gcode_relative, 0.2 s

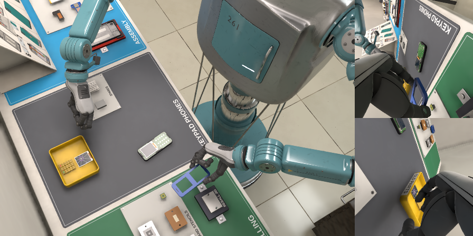R 567 -232 54, 45 -12 -88, 25 97 0, 22, tips 17 21 106, 17 73 107, 6 44 74. L 426 150 87, 64 -7 -76, 10 99 0, 27, tips 15 -18 125, 15 -74 125, 6 -46 62. Base. Camera 773 331 1145, -35 -29 -89, -71 70 5

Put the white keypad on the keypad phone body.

T1 G91 G1 X-37.0 Y-26.9 Z0.3 A1.1 B3.9 C0.0 S22.8
T2 G91 G1 X0.0 Y0.0 Z0.0 A0.0 B0.0 C0.0 S11.5
